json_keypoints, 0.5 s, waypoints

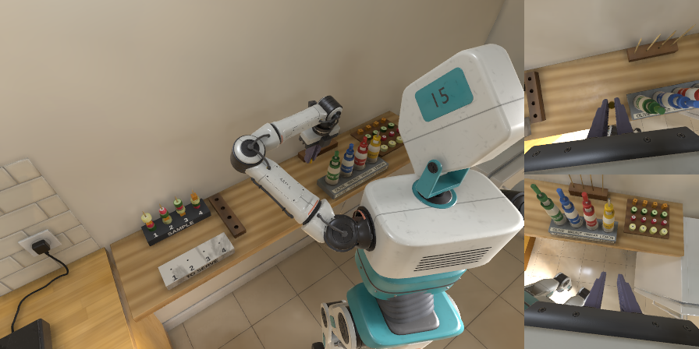R 348 -236 188, 34 15 -93, 41 -91 0, 27. L 443 208 159, 23 10 -97, 37 -93 -1, 15. Base. Camera -364 464 921, 70 -6 -71, -13 -99 -4
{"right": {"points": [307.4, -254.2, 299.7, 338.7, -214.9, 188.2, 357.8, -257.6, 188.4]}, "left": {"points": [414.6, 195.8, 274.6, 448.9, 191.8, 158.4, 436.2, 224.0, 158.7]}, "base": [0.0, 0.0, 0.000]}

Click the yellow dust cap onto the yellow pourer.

{"right": {"points": [307.5, -254.5, 299.6, 338.7, -215.0, 188.2, 357.9, -257.7, 188.3]}, "left": {"points": [451.1, 94.4, 307.6, 482.9, 85.2, 191.8, 482.0, 105.2, 191.7]}, "base": [0.0, 0.1, 0.000]}
